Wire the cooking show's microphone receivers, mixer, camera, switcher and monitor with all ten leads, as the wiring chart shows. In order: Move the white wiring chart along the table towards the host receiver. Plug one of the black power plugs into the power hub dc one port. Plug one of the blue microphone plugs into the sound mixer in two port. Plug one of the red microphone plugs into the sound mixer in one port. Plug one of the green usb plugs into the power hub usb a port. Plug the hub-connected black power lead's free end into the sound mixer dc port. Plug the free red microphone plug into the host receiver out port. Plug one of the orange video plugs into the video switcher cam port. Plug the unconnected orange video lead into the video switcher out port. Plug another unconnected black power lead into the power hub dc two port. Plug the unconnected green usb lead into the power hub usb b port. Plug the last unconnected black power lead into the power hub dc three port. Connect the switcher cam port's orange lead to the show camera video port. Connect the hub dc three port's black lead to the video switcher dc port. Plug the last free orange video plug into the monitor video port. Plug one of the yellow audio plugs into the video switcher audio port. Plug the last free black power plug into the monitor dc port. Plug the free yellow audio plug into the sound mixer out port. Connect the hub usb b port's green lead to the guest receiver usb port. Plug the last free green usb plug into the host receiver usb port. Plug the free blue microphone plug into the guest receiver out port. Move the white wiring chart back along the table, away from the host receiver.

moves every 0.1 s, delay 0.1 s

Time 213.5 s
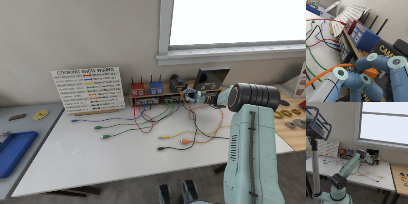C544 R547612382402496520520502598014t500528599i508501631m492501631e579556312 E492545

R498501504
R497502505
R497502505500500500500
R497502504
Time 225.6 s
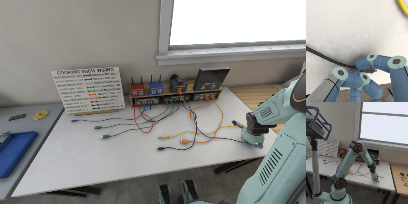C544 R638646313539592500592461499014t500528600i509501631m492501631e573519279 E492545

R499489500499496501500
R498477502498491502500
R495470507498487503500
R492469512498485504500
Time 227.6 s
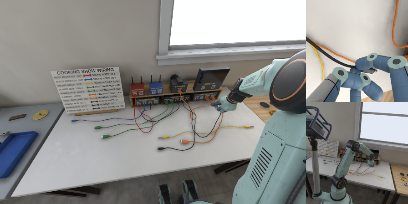C544 R608628361509596525538473589014t500528599i509501631m492501631e565519283 E492545

R483502527503483500500
R483505527503483500500
R484509527504483500500
R486513525504483499500
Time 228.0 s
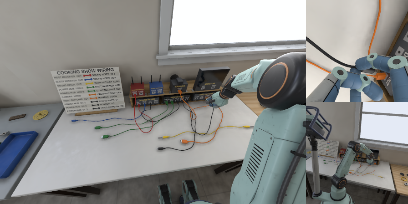C544 R600630374502595531513469594014t500528599i509501631m492501631e566524289 E492545

R491517526504484499500
R495518528504485499500
R500515525504488499500
R502510519503492499500
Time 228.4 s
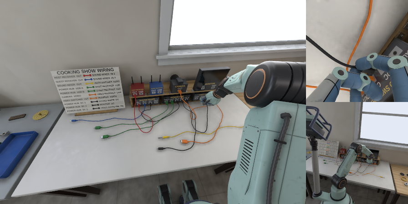C544 R598637385496593536492464593014t500528599i509501631m492501631e569531297 E492545

R502505510502496500500
hold
hold
hold
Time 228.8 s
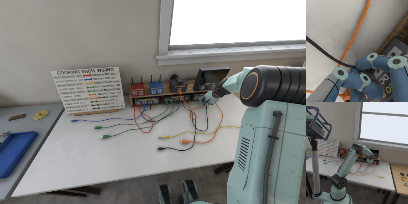C544 R598639388495593537488463592014t500528599i509501631m492501631e570533298 E492545

R500499501499499500500
R500498503498498499500
R501500504498499499500
R502503504
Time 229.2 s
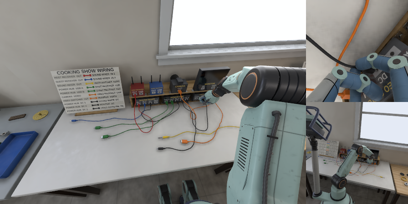C544 R599638389495594535487465593014t500528599i509501631m492501631e570534299 E492545

R502503505
R502502505
R500501504
R499500503
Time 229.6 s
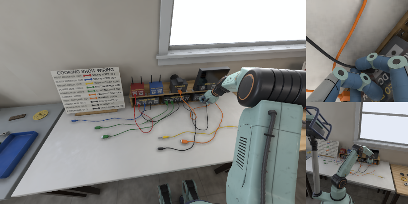C544 R599639391495594535487465593014t500528599i509501631m492501631e571536301 E492545

hold
hold
R499500504
R499500507501500501500
R498500508502500501500
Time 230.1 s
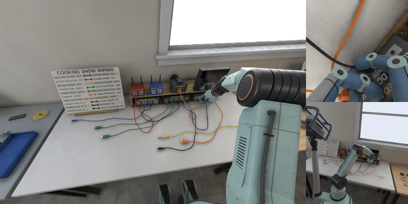C544 R599639392495594535487465593014t500528599i509499631m492499631e571537302 E492545

R498500509502501500500t500500503
R498501510t500500502m506503498
R499501511502500500500t500500499i493504498
R499501512502500500500m506506499
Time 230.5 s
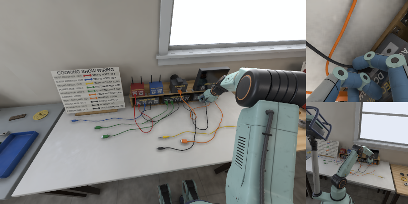C544 R598639394495593537488463592015t500528601i509495629m492495629e571537303 E492545

R499501512i493506499m507506499
R499501511501500500500
R499501507m504504500
R500501502
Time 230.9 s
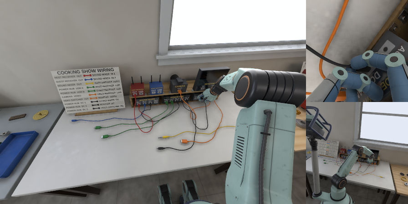C544 R598639396495592539488461591017t500528599i509493628m492493628e571538303 E492545

R500501498
R501501494t500500502
R502501492t500500503
Ri493502496m506500497
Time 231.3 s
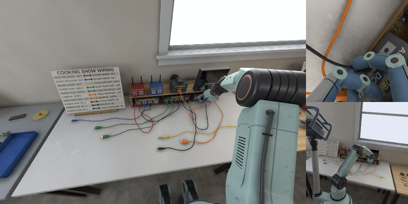C544 R599639393495592539488461591014t500528600i508498630m491498630e570536301 E492545

Rt500500498i493499495
Ri493499495m506498496
Ri493500496m506499497
R500501498t500490514i501504502m499504502
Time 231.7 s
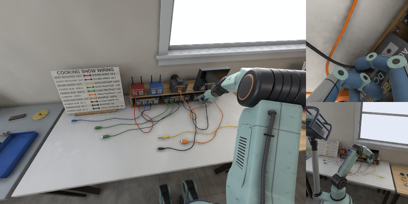C544 R599639393495592539488461591014t500528599i509500631m491500631e570536301 E492545

R501501496t500463532i505507502m495507502
R501500495i506508502m494508502
R501499496t500473517i505508500m495508501
R501497497t500483508i501503500m497506500
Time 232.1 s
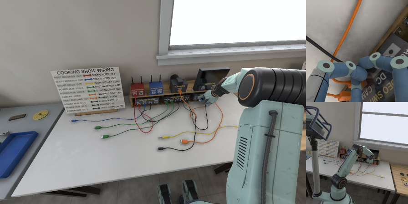C544 R599639391495592539488461591006t500497628i513507633m487507633e570535300 E492545

R501490494499498500500t500487505i499499499m500500499
R501482490499495500500t500489504m501497499
R501479480498490499500t500496502m502497500
R499481470497486498500t500502499i499499500
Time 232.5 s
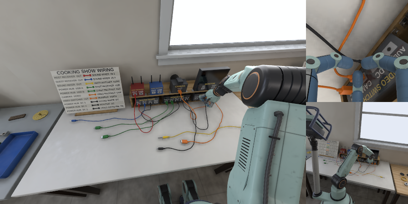C544 R599634388493592538483462591017t500482634i513508632m486508632e570530295 E492545

R490486466497484498500t500504499
R482491465497483498500
R477495466496482499500
R475498466496482499500
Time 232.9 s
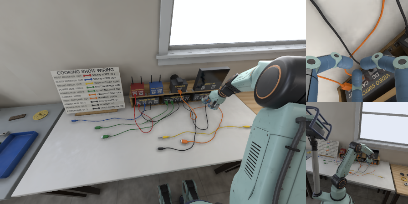C544 R594628373488594532460466585013t500485633i512507633m487507633e566522287 E492545

R475499466497482500500
R475500465498482500500
R475500465498483500500
R475500466498483501500
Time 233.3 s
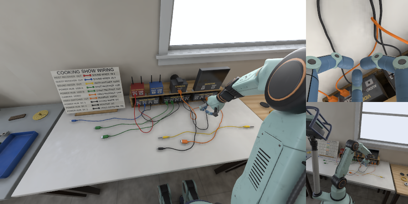C544 R582628357481595525438469572013t500485633i512507633m487507633e561516278 E492545

R475500466498482501500
R475501466499482501500
R475501466499483501500
R475500466499482502500
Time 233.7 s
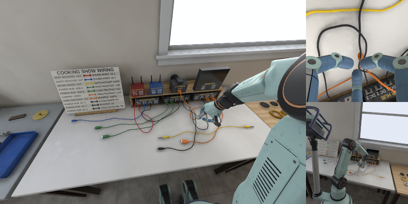C544 R571628342475595518422469554013t500485633i512507633m487507633e556512270 E492545

R476500467499482503500
R476502467500483503500
R475504467501483503500
R476508468501483503500
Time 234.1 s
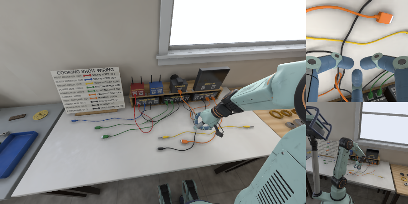C544 R560628327468594510411466531013t500485633i512507633m487507633e553509263 E492545

R480516472500484503500
R483523478500485503500
R489524486501488502500
R496520494501493502500
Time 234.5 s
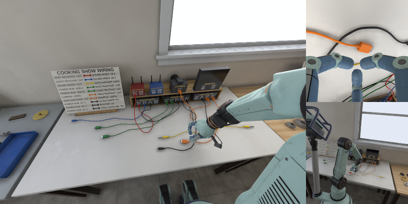C544 R551636316462592503408462509013t500485633i512507633m487507633e553509265 E492545

R499511498500497501500
hold
R500500500
hold
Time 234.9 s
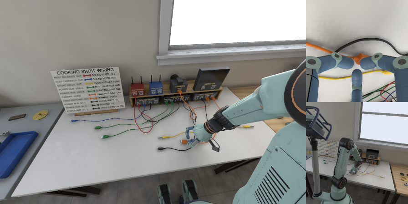C544 R550640315461592502408461505013t500485633i512507633m487507633e554511268 E492545

Rt500507503
Rt500509503
Rt500515494
Rt500517490
Rt500517489
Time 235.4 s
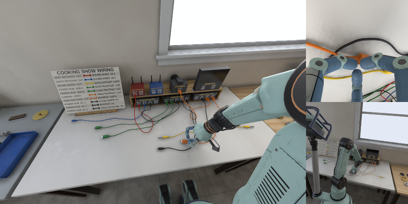C544 R550640315461592502408461505005t500497632i512507633m487507633e554511268 E492545

Rt500515488
Rt500514487
Rt500513486
Rt500512485
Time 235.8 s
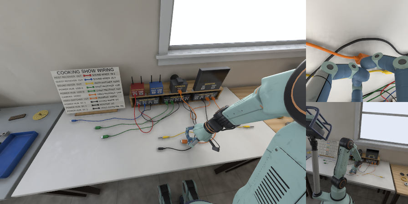C544 R550640315461592502408461505014t500516617i513507633m487508633e554511268 E492545

Rt500510486
hold
hold
R501501500
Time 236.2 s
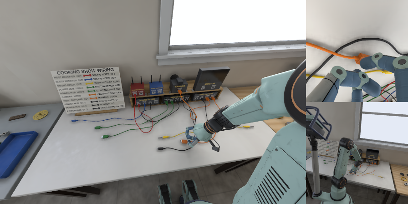C544 R550640315461592502408461505022t500528602i513507633m487508633e554511268 E492545

R502503499
R502504499
R502504499500501500500t500500501
R502504500
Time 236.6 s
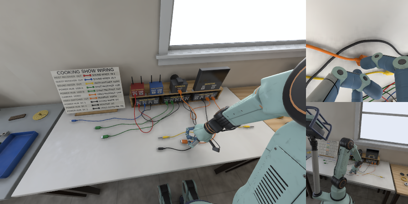C544 R551641314461592502408461505022t500528601i513507633m487508633e555511269 E492545

R503504500t500499498
R502505500
R501505500
R500506500t500500499
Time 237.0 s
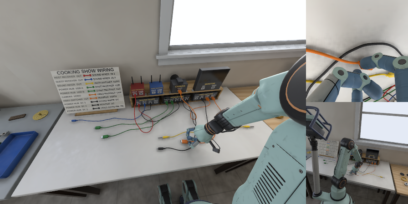C544 R552643314461592502408461506022t500527600i513507633m487508633e555512271 E492545

R500506500
R500505500t500500501
R500505500
R500506500t500500502
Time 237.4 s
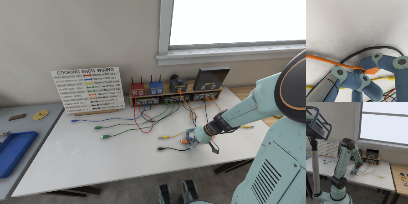C544 R552646314461592502408461506022t500528600i512507633m487508633e556513273 E492545

R500500500t500501502
hold
Rt500500498
hold
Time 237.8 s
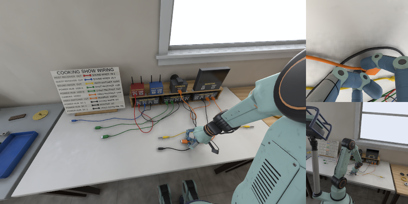C544 R552646314461592502408461506022t500528601i512507632m487508633e556513273 E492545

R500500500
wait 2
R496499500t500500501
R494499500
Rt500500502
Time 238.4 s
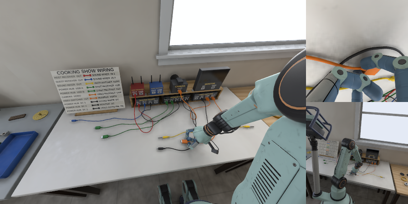C544 R551645314461592502408461506022t500528600i512507632m487508633e555513273 E492545

hold
Ri496498501m504497501
Rt500500498i494496501m506496501
Ri491495495m509495494
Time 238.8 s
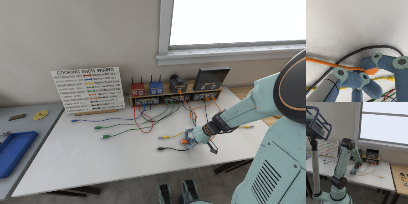C544 R551645314461592502408461506019t500528601i511506633m489507633e555513273 E492545

Ri490494491m510494491
Ri490495492m509495492
Ri492498494m508498494
Rt500500501i492499496m508500496
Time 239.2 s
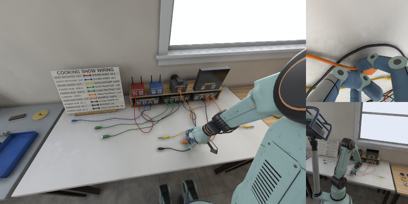C544 R551645314461592502408461506014t500528599i508502631m491501631e555513273 E492545

hold
Rt500500502
hold
hold
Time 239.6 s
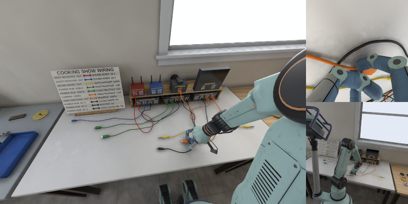C544 R551645314461592502408461506014t500528601i508502631m491502631e555513273 E492545

hold
R501489500500503499500
R502475500499506499500
R506463500499509498500
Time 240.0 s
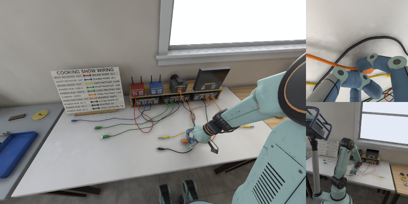C544 R551640314462592504408462510014t500528601i508502631m491502631e554510267 E492545

R510456502498512497500
R514454505498514497500
R516455507498515498500
R517457511499516498500
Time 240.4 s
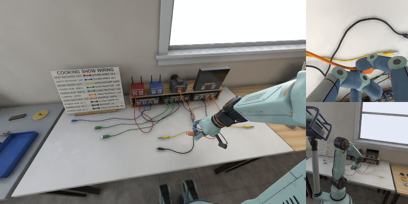C544 R557621317467594509411466530014t500528601i508502631m491502631e548505251 E492545

R518458516499516498500
R521465523499516498500
R524474530499517498500
R527484535499517499500
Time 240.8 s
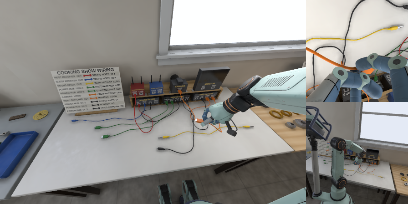C544 R566605326473595515420469552014t500528601i508502631m491502631e547505248 E492545

R529491537500516499500
R530497538501516499500
R530499538501516499500
R530500538502516499500
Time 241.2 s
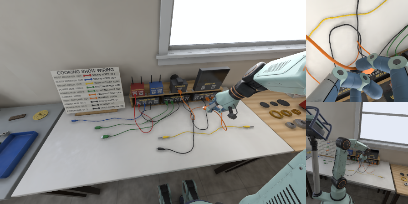C544 R580603343479595521435470570014t500528601i508502631m491502631e553508260 E492545

R530500539502516499500
R530500538502516499500
R530500538502516500500
R529501538503516500500
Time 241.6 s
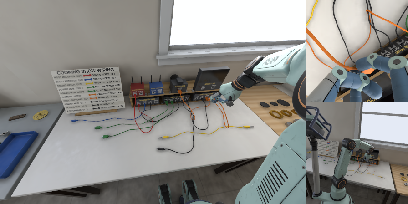C544 R593603360485595527453469583014t500528602i508502631m491502631e561513273 E492545

R529503538503515500500
R528508538503515501500
R527513537504516501500
R523518535504515501500
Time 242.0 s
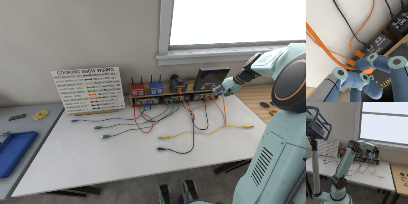C544 R606606376491594533474466590014t500528601i508502631m491502631e569521284 E492545

R518521533503512501500
R511518527503509500500
R506512520502506500500
R502505510
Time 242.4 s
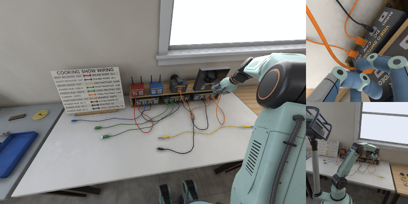C544 R612613388495593536488463592014t500528601i508502631m491502631e573529293 E492545

hold
hold
R500499500501500499500
hold
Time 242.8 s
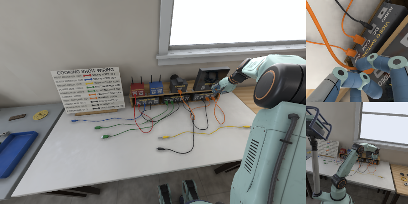C544 R612614389496593537488463592014t500528601i508502631m491502631e574530294 E492545

hold
R499501500504500501500
R499501501508500503500
R499500501509500503500
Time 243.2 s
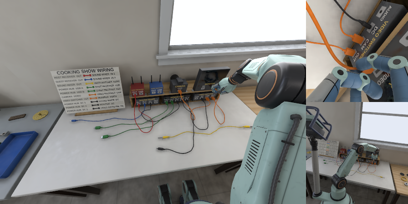C544 R612614390494590543489457590014t500528601i508502631m491502631e573528292 E492545

R500500502509500502500
R501501504
R502502505502500501500
R502503505
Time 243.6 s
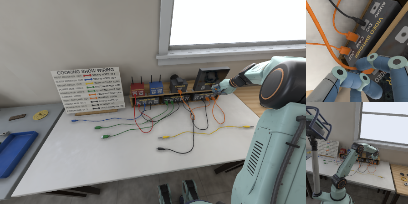C544 R612614391492586550490449586014t500528602i508502631m491502631e574528291 E492545

R502503504
R500501504
R499500503
R499500503
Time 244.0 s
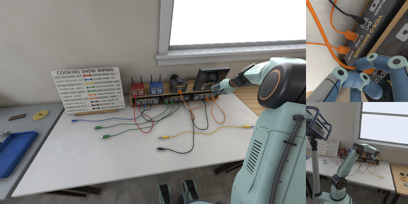C544 R613614393492586550490449585014t500528601i508501631m491501631e574529292 E492545

R499500502
hold
hold
R499500504498500500500
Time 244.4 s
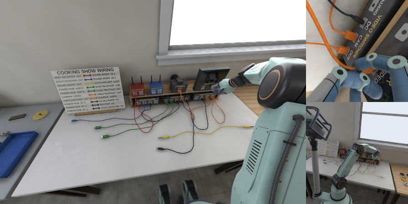C544 R612614393492586550490449585014t500528601i508501631m491501631e574529292 E492545

R499500507496500499500
R499501509495500499500
R498501510496500499500t500500498
R498501511496500499500i493503498m507504498
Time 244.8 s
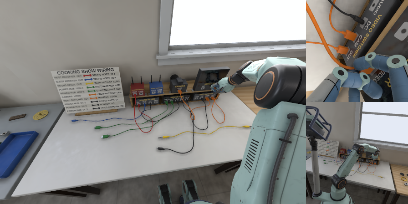C544 R612614395493589545490454588014t500528601i508497629m491498629e575532295 E492545

R498501511495500499500i493505499
R498502512495500499500m507506499
R498502512496500500500i494506500m506507500
hold
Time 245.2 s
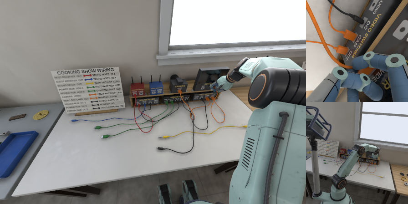C544 R612614397493592539489460591016t500528599i509494628m492494628e576535299 E492545

R499502508
R499502503
R500502498
R500502494
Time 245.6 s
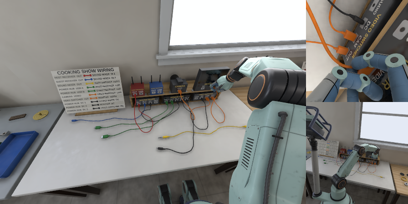C544 R612614396493592539490460591014t500528600i509497629m492497629e575534298 E492545

R500501493499500499500
R500501495t500500499
R500501498
Ri494500497
